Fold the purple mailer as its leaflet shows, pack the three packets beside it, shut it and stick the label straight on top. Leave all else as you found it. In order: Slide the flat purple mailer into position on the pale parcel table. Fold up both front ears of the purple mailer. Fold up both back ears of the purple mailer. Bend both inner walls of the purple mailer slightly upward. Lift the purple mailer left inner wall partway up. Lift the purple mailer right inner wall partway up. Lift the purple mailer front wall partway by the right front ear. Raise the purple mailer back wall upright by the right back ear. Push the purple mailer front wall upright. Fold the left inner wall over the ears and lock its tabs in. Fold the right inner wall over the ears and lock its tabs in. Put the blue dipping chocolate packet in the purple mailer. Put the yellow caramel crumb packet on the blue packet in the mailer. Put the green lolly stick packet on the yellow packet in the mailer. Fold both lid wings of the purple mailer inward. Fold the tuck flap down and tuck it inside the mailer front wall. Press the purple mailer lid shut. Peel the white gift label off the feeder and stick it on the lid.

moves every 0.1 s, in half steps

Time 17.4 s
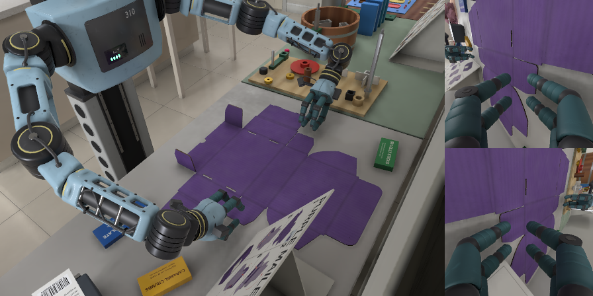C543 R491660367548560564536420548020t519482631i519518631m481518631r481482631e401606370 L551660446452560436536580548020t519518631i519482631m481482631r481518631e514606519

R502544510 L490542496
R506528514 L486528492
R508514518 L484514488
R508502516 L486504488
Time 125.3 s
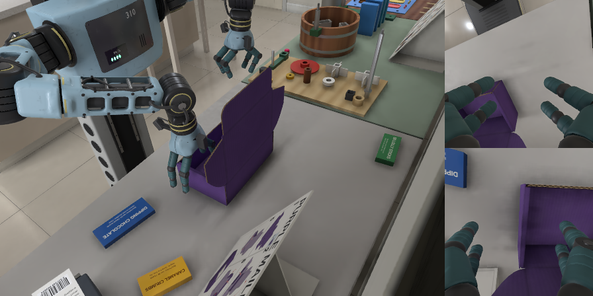C543 R470646391503600505554494584108t519438632i519562632m481562632r481438632e395570367 L499631476488599492583514553060t519538620i519462620m481462620r481538620e509576557

R360484443496420500500t500510499i500490499m500490499r500510499e358510477
R345484437496416500500t500509499i500490499m500490499r500510499e338518487
R341484437496416500500t500507501i500488501m500489501r500512501e328532501
R350484441496416500500t500503500i500496500m500497500r500503500e334544515
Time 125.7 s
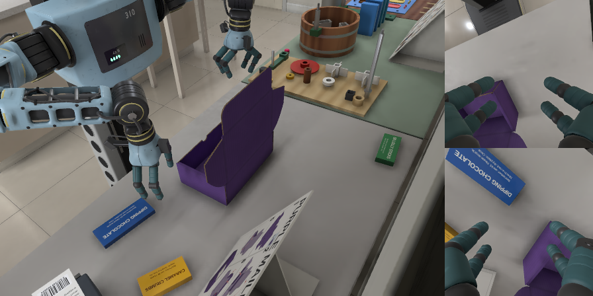C543 R446643381502600503508496600078t519453631i519547631m481547631r481453631e371573364 L499631476488599492583514553060t519538620i519462620m481462620r481538620e509576557

R362486447496416502500t500510500i500486500m500486500r500514500
R390488457496416502500t500520498i500473497m500473497r500527497
R418498469496416502500t500498500i500503500m500502500r500497500
R450534482496416502500m500511500
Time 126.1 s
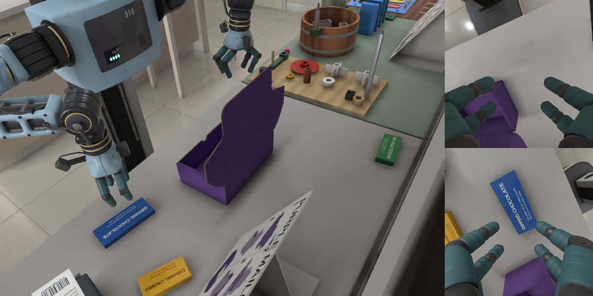C543 R427641373502600502463498593049t519466631i519530631m481531631r481470631e350580368 L499631476488599492583514553060t519538620i519462620m481462620r481538620e509576557

R474568492494420502500r500484500
R488566498496442502500
R496542500
hold
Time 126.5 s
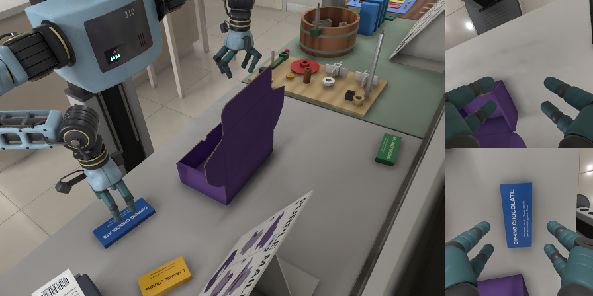C543 R424650372500600501434499575075t519454631i519545632m481545632r481455631e348583369 L499631476488599492583514553060t519538620i519462620m481462620r481538620e509576557

R498504502
hold
hold
R498524500500498500500
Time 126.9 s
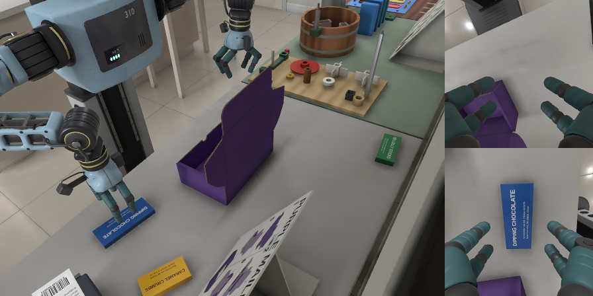C543 R424651372500600500432500573076t519454631i519546632m481546631r481454631e348583369 L499631476488599492583514553060t519538620i519462620m481462620r481538620e509576557

R498546498
R496562498
R498564498
R498558498
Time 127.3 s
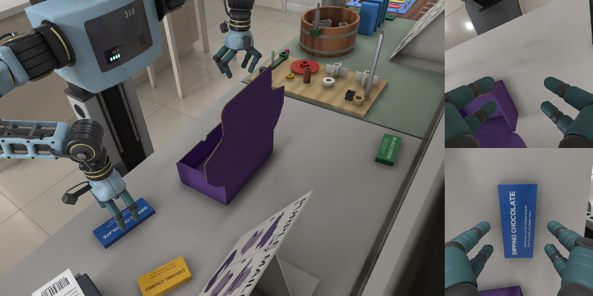C543 R423659371500600501431499573076t519454631i519546632m481546631r481454631e350584368 L499631476488599492583514553060t519538620i519462620m481462620r481538620e509576557

R498550500
R498542502
R498534502
R498522502
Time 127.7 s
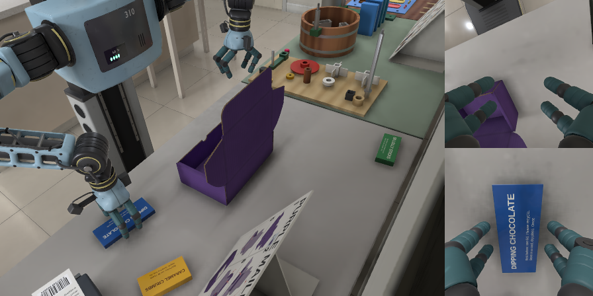C543 R423667371500600501431499573076t519454631i519546632m481546631r481454631e352585367 L499631476488599492583514553060t519538620i519462620m481462620r481538620e509576557

hold
hold
hold
R498500502500498500500
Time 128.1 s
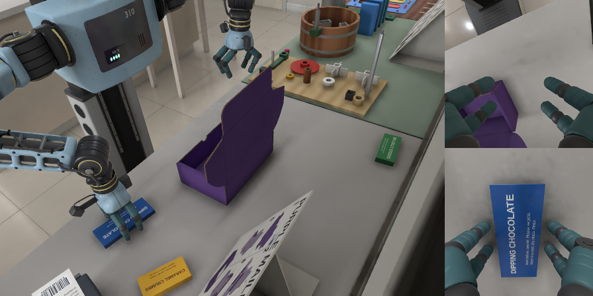C543 R423668371500600500431500573076t519454631i519546632m481546631r481454631e352585367 L499631476488599492583514553060t519538620i519462620m481462620r481538620e509576557

hold
hold
hold
Rt500511500i500489500m500489500r500512500
hold
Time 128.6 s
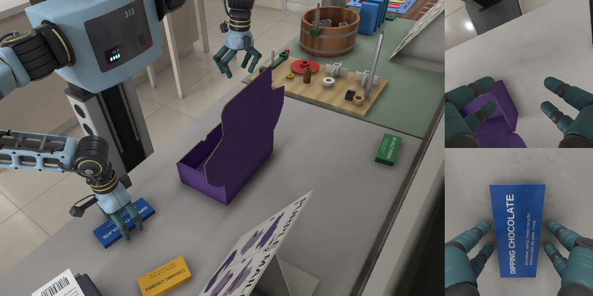C543 R423668371500600501431499572075t519455631i519546632m481546631r481454631e352585367 L499631476488599492583514553060t519538620i519462620m481462620r481538620e509576557

R500498500t500511500i500489500m500489500r500512500
Rt500500499i500500499m500500499r500501500
Rt500502499i500496499m500496499r500504499
Rt500506499i500490499m500490499r500509499
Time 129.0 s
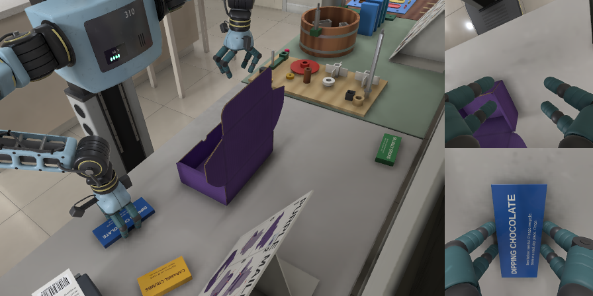C543 R423668371500600501431499572059t519463631i519538631m481538631r481463631e352585367 L499631476488599492583514553060t519538620i519462620m481462620r481538620e509576557

Rt500508499i500488498m500487498r500512498
hold
Ri500489499m500489499
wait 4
R500496502
hold
hold
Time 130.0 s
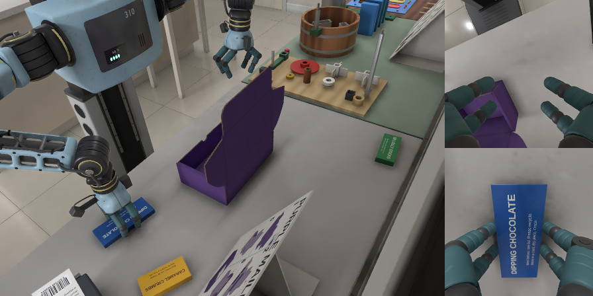C543 R423668371500600501431499572056t519465631i519536631m481536631r481464631e352585367 L499631476488599492583514553060t519538620i519462620m481462620r481538620e509576557

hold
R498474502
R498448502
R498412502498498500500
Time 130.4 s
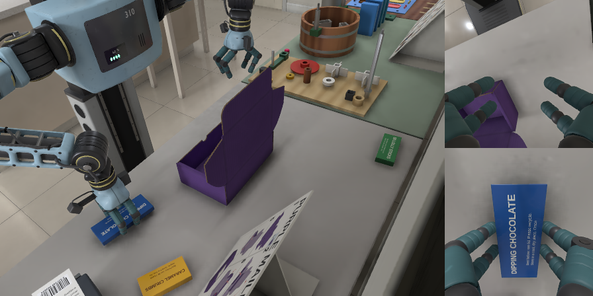C543 R423665371500600501431500572056t519465631i519536631m481536631r481464631e351585367 L499631476488599492583514553060t519538620i519462620m481462620r481538620e509576557

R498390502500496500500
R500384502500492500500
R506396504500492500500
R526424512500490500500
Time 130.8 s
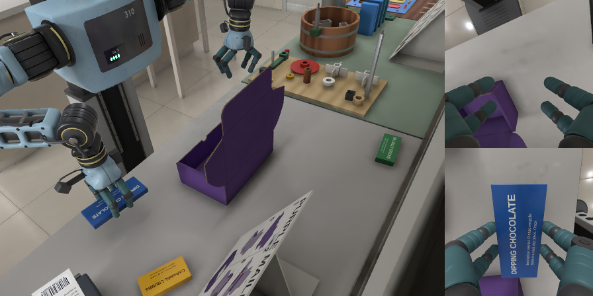C543 R424647371500600500428500570056t519465631i519537631m481536631r481465631e348583369 L499631476488599492583514553060t519538620i519462620m481462620r481538620e509576557

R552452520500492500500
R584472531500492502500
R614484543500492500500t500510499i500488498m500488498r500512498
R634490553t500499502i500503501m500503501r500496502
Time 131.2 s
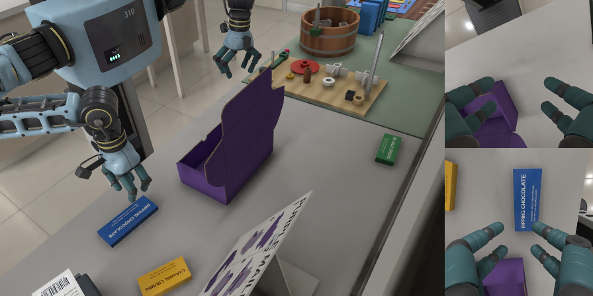C543 R435642375500600500425500567036t519473630i519525630m481525630r481476629e360578365 L499631476489599492584514553060t519538620i519462620m481462620r481538620e509576556

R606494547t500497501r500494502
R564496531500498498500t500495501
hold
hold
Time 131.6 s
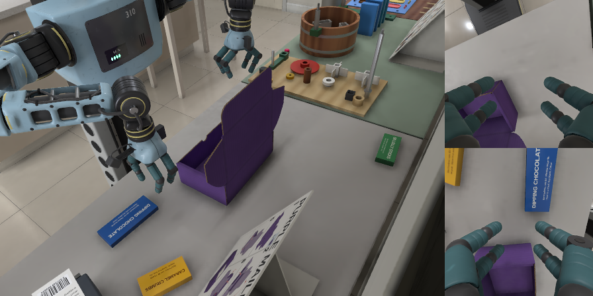C543 R448641380499600500424500565043t519470631i519530631m481529631r481471631e374575363 L500631476488599492583514553060t519538620i519462620m481462620r481538620e509576557

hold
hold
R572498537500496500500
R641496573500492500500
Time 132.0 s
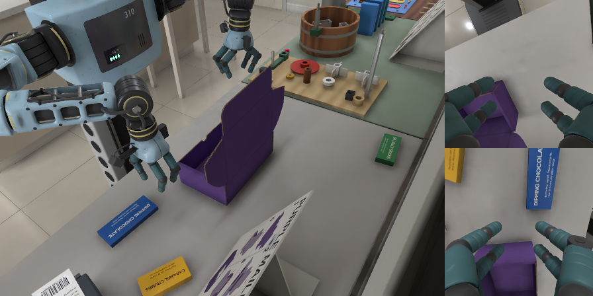C543 R453641382500600500424500565044t519470631i519530631m481530631r481470631e376575363 L499631476489599492584514553060t519538620i519462620m481462620r481538620e509576557

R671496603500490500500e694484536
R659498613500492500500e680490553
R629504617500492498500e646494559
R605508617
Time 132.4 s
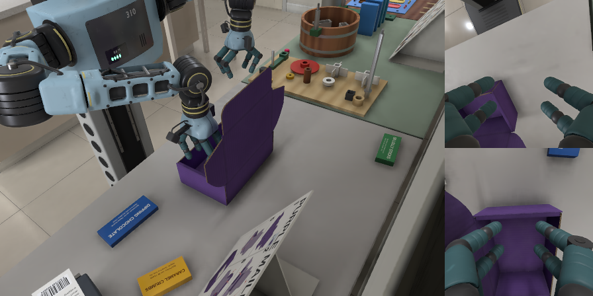C543 R476641397499600500421499561044t519470631i519530631m481530631r481470631e405573369 L500631476488599492583514553060t519538620i519462620m481462620r481538620e509576557

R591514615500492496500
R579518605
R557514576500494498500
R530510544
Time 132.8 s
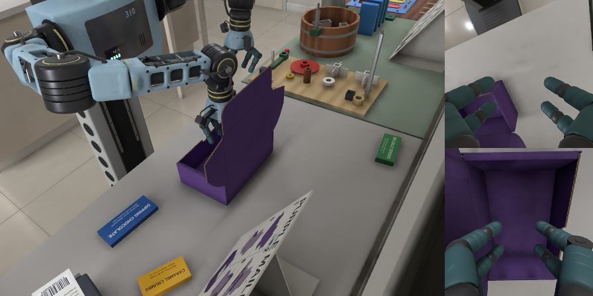C543 R490644414499600499419500558044t519470631i519530631m481530631r481470631e422575380 L500631476488599492583514553060t519538620i519462620m481462620r481538620e509576557

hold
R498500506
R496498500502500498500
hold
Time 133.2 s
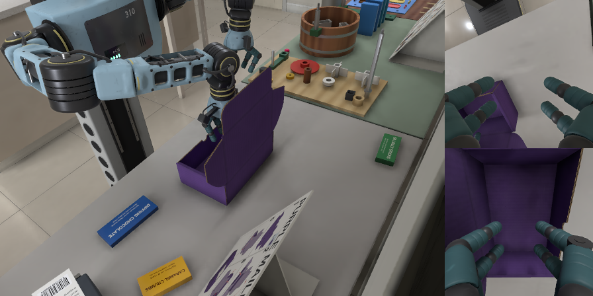C543 R490644416500600500418500558044t519470631i519530631m481530631r481470631e423576381 L499631476488599492584514553060t519538620i519462620m481462620r481538620e509576557

hold
R476498488500466500500t500488500i500512500m500512500r500488500e480494484
R452498474500434500500t500484500i500516500m500516500r500484500e464494470
R428496463500406500500m500514500r500486500e438494452
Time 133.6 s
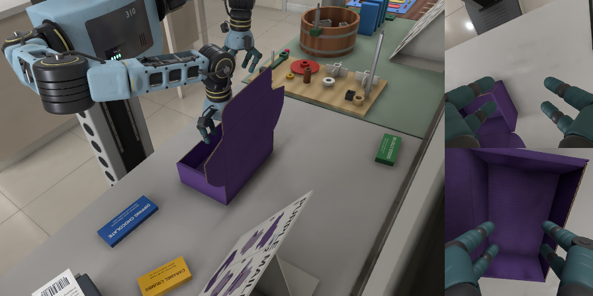C543 R487644414500600500409500541067t519458631i519541632m481541632r481459631e421575379 L500631476488599492583514553060t519538620i519462620m481462620r481538620e509576557

R416494457500394500500e428498449
R406494453500390500500e414496447
R406494453500392500500
R416496461500410502500
